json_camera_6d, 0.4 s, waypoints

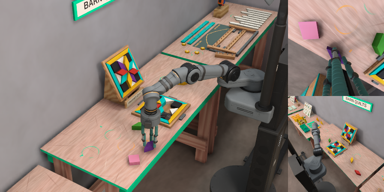R 32 242 2043, 0 83 55, -75 -37 55, 44. Base. Camera 1377, 0 -83 -55
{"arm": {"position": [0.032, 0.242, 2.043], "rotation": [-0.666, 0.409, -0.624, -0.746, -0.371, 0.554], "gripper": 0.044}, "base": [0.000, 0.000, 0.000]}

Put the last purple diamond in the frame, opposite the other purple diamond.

{"arm": {"position": [0.034, 0.195, 2.020], "rotation": [-0.652, 0.418, -0.632, -0.758, -0.358, 0.545], "gripper": 0.039}, "base": [0.000, 0.000, 0.000]}
